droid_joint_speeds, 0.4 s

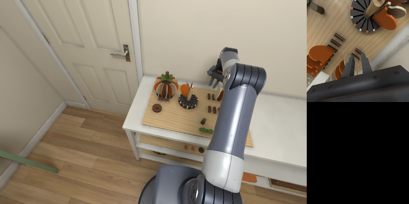R joints 7 65 37 1 77 28, 700 -74 981, 1 1 -100, 57 82 1, 20. Torso joints 570. Base. Camera 15 170 1588, 60 14 -79, 22 -97 0

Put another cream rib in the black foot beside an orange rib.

[0.17, 0.11, -0.16, -0.01, 0.07, -1.22, 0.81, 0.000, 0.000, 0.000, 0.000]
